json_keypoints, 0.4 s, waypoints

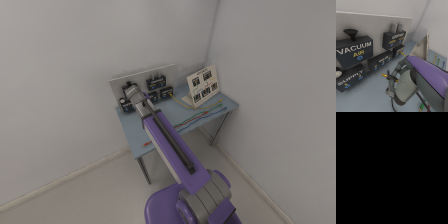R 707 91 213, 32 26 -91, 53 -85 -5, 0, tips 17 36 104, 19 58 103, 7 32 70, -8 29 64, -17 31 57. Base. Camera 31 142 775, 65 -26 -72, -37 -93 0
{"arm": {"points": [668.1, 59.9, 322.6, 701.3, 99.4, 213.8, 711.9, 82.4, 212.7], "thumb": [17.3, 36.2, 104.2], "index": [19.4, 58.3, 103.4], "middle": [6.6, 32.0, 70.1], "ring": [-7.5, 29.1, 64.1], "little": [-17.0, 31.2, 56.6]}, "base": [0.0, 0.0, 0.000]}

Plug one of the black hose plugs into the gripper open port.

{"arm": {"points": [727.5, -34.0, 302.5, 770.7, -9.3, 192.8, 776.1, -28.6, 192.5], "thumb": [18.6, 48.6, 96.0], "index": [21.8, 45.3, 95.0], "middle": [6.5, 32.0, 70.7], "ring": [-7.7, 29.3, 63.2], "little": [-16.6, 31.3, 57.2]}}
